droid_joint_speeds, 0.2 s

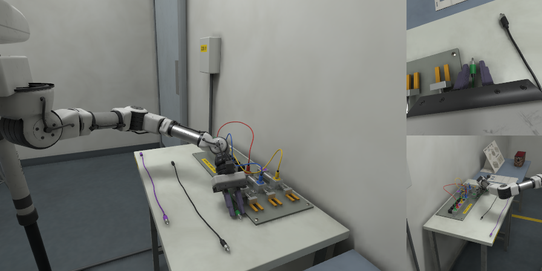R joints -43 82 101 91 -119 -52 -120, 771 -178 866, -4 -69 -72, -100 5 1, 24. Torso joints 675. Base. Camera 431 -699 1335, 37 87 -33, 92 -38 1

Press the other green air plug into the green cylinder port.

[0.00, 0.00, 0.00, 0.01, 0.00, 0.01, 0.00, 1.00, 0.000, 0.000, 0.000, 0.00]
